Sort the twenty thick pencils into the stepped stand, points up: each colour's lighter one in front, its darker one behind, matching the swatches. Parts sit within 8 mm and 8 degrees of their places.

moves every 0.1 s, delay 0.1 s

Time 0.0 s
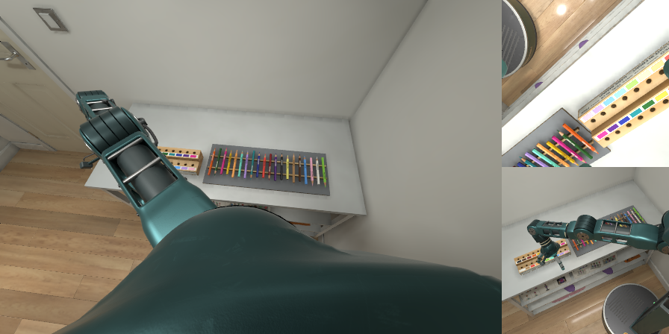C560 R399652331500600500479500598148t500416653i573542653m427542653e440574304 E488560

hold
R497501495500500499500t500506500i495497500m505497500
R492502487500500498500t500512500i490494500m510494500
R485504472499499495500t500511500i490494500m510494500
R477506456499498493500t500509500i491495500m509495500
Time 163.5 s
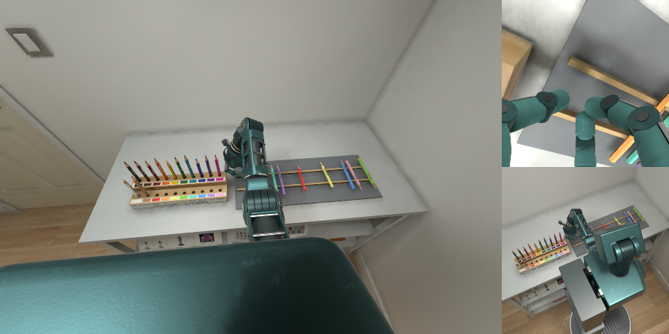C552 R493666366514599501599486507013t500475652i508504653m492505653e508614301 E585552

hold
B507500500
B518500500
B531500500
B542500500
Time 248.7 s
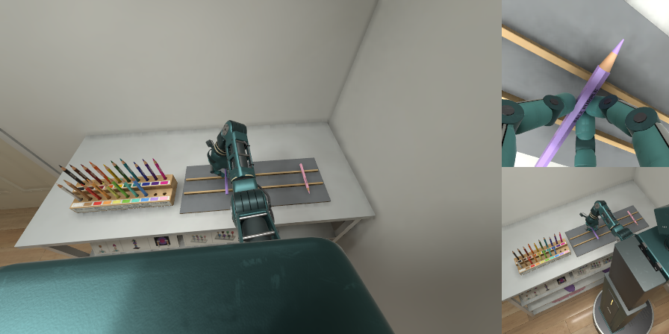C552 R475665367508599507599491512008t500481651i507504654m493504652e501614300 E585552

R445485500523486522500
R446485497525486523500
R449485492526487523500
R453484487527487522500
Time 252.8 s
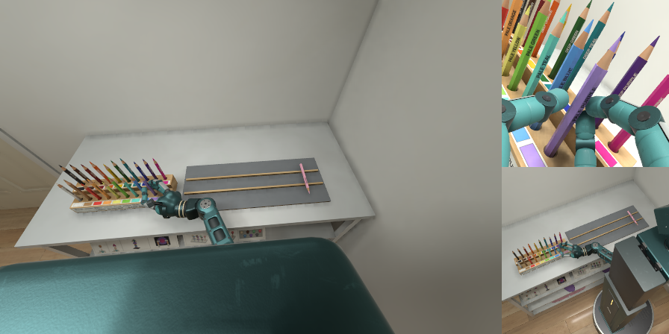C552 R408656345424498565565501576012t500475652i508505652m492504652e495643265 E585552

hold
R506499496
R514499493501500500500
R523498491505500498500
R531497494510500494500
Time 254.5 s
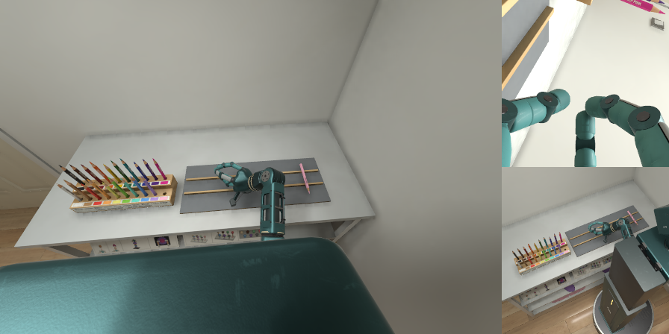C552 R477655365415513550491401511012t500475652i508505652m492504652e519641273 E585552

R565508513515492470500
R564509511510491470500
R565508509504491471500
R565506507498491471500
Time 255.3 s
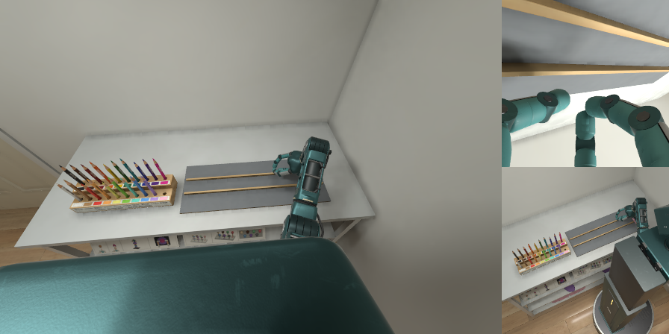C552 R532663371439574529421440488012t500475652i508505652m492504652e534624291 E585552

R554496493483495469500
R544497492484494471500
R526505494489495480500
R509512497495498490500
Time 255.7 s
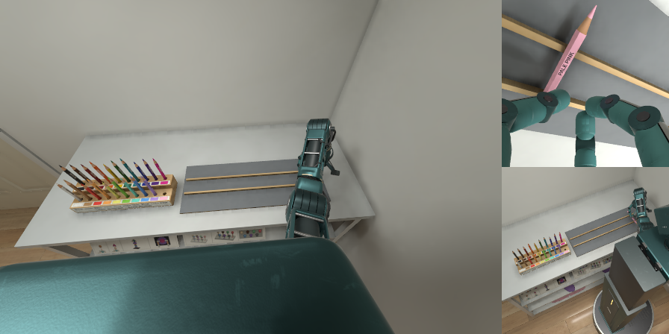C552 R560662366481598501402481491012t500475652i508505652m492504652e535610301 E585552

R501510499498499496500
hold
hold
hold
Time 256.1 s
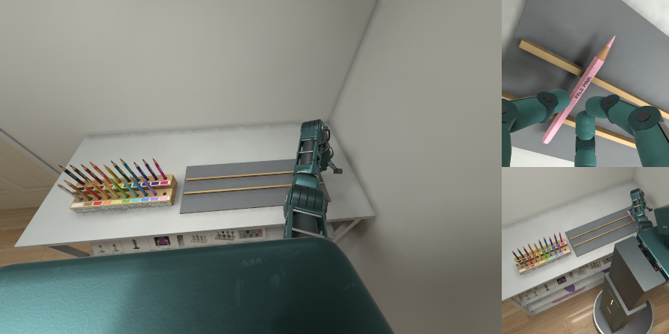C552 R561666366486599498401486490012t500475652i508505652m492504652e534610301 E585552

hold
hold
R499501501
hold
hold
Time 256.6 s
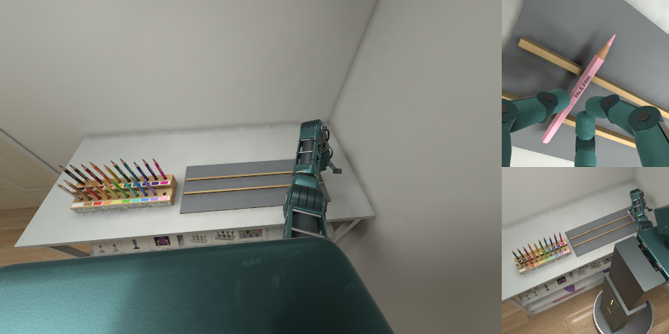C552 R561666366486599498401486490012t500475652i508505652m492504652e534610302 E585552

hold
R499506502501502500500
R497512503501503500500
R497514502500502500500
R498513501
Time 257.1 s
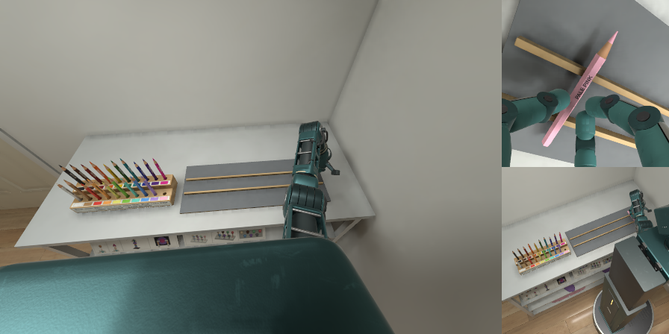C552 R560669367486599499401486493012t500475652i508505652m492504652e533609302 E585552

R498511501
R498508500
R499505500
R500503500
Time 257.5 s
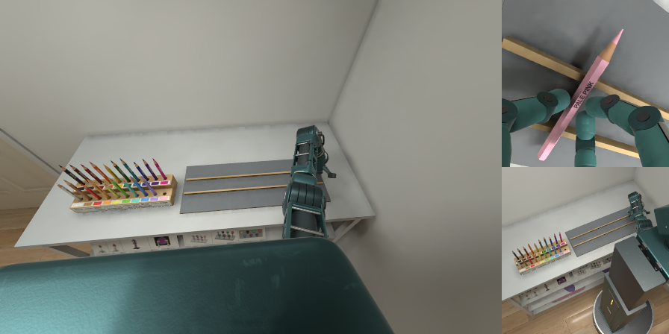C552 R559674367486599499401486493012t500475652i508505652m492504652e533608303 E585552

R500501500
hold
hold
hold
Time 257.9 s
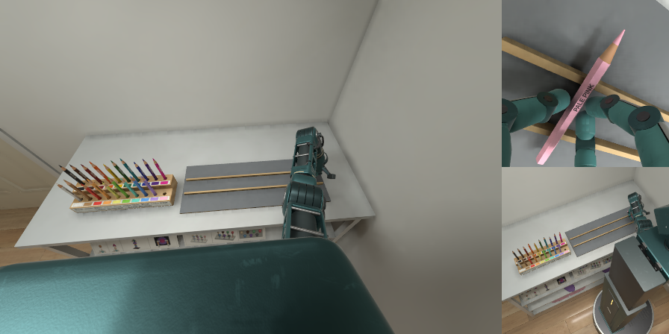C552 R559674367486599499401486493012t500475652i508505652m492504652e533608303 E585552

hold
hold
R501500499
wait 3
Rt500505501
hold
hold
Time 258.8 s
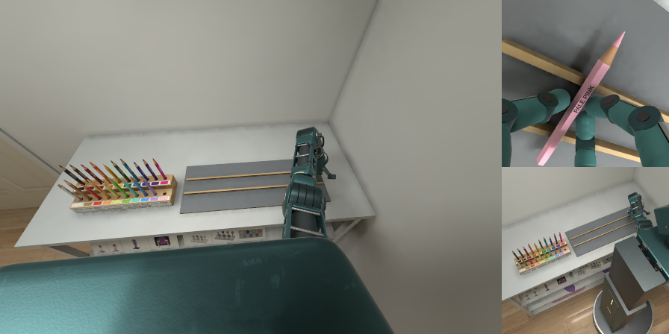C552 R559674367486599499401486493011t500477653i508505652m492504652e533609302 E585552

Rt500504499
Rt500506498i499499500
Rt500507497i498499500m501499500
Rt500508497i497498500m502499500
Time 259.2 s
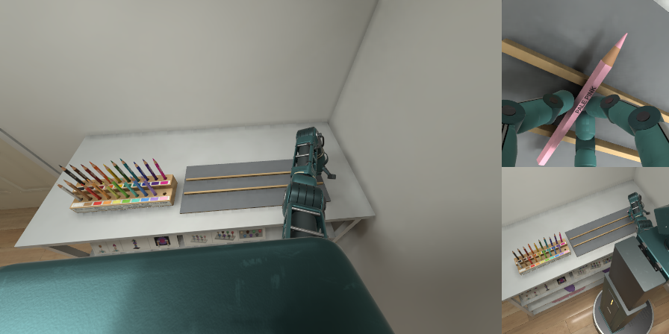C552 R559674367486599499401486493010t500479653i508505653m492504653e533609302 E585552

Rt500507497i496498499
Ri495497498m504498499
Ri495497496m504497497
hold
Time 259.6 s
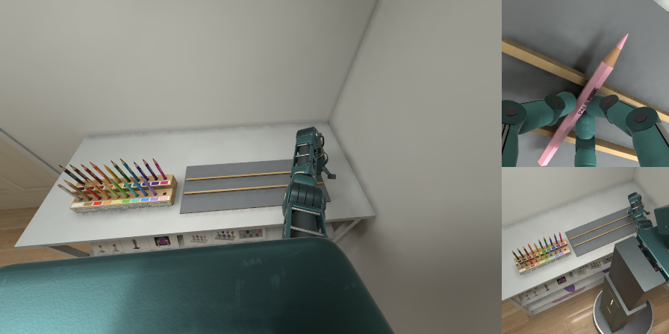C552 R559674367486599499401486493008t500481652i508504654m492505654e533609302 E585552

R500500500
R500498500
R501491500
R500484500501500501500
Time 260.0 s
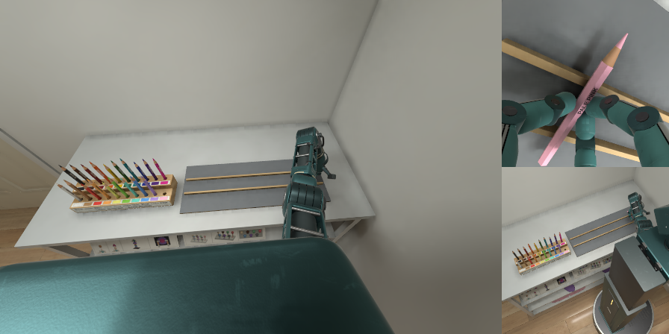C552 R559674367486599499401486493008t500481652i507504652m492504653e533609302 E585552

R491479502503503505500
R478478504506506511500
R459485505510510520500
R443492505513513527500
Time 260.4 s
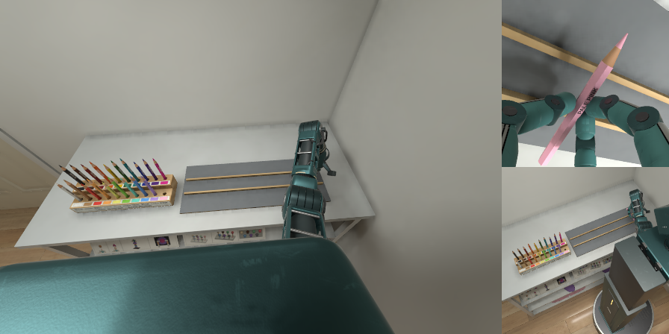C552 R552665368475596508403475498008t500481652i507504652m493504653e533614299 E585552

R435496503512515531500
R433497499509515532500
R433497495506516533500
R433497493503517534500
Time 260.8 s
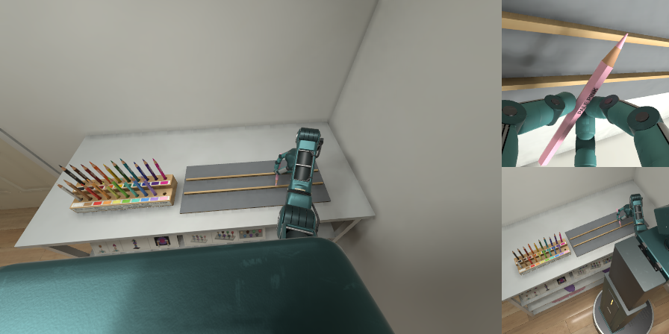C552 R526663370444577529421439509007t500481652i507504652m493504653e530624292 E585552

R433496490500516535500
R433494487496515534500
R434492485493514534500
R434491484490514534500
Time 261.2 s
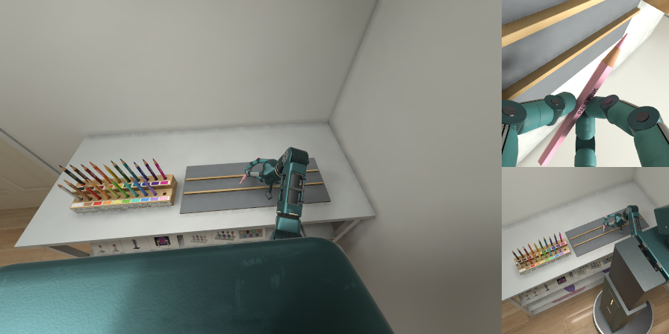C552 R493659365421539548470408526007t500481652i507504652m493504653e521638277 E585552

R435489482487513533500
R435486480485512533500
R437484478483511533500
R439483477481510533500
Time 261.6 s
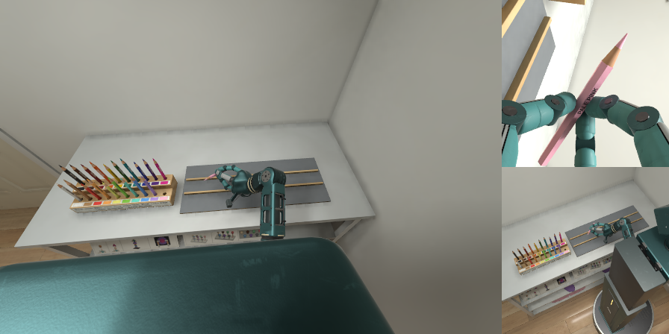C552 R464652357420510559523414545007t500481652i507504652m493504653e513645265 E585552

R442484477479509532500
R445487477477508531500
R448492478476507529500
R451498479474507527500
